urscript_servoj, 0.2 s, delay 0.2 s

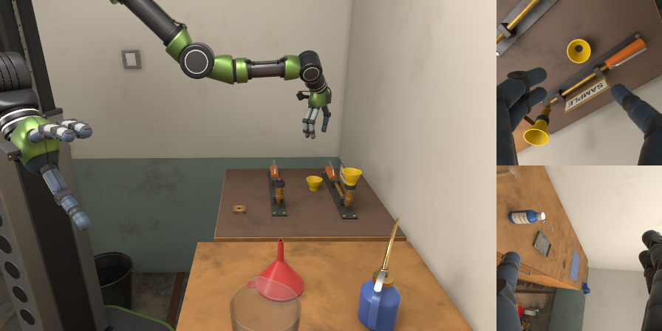R joints 16 -21 137 0 -81 0, 487 -342 382, 93 -27 -24, 23 -7 97, 126, tips 0 -75 146, 12 74 147, -12 74 147. L joints 24 36 56 -30 -65 -128, 646 525 225, 0 0 -100, 35 94 0, 69, tips 0 44 145, 12 -42 147, -12 -43 146. Torso joints 829. Base. Camera 876 -668 582, -35 86 -38, 93 38 -1
servoj([0.2712, -0.3587, 2.3958, -0.0080, -1.4100, 0.0050]) # right
rq_move(0) # right
set_thumb([0.000, -0.075, 0.146]) # right
set_index([0.012, 0.074, 0.147]) # right
set_middle([-0.012, 0.074, 0.147]) # right
servoj([0.4209, 0.6367, 0.9707, -0.5227, -1.1369, -2.2386]) # left
rq_move(115) # left
set_thumb([0.000, 0.044, 0.145]) # left
set_index([0.012, -0.042, 0.147]) # left
set_middle([-0.012, -0.043, 0.146]) # left
set_torso([0.829])
set_base([0.000, 0.000, 0.0000])

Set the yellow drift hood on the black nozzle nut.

servoj([0.2718, -0.3594, 2.3906, -0.0050, -1.4044, 0.0060]) # right
servoj([0.4196, 0.6373, 0.9644, -0.5275, -1.1308, -2.2331]) # left
rq_move(114) # left
set_index([0.012, -0.043, 0.147]) # left
set_torso([0.821])
set_base([0.000, 0.000, 0.0004])
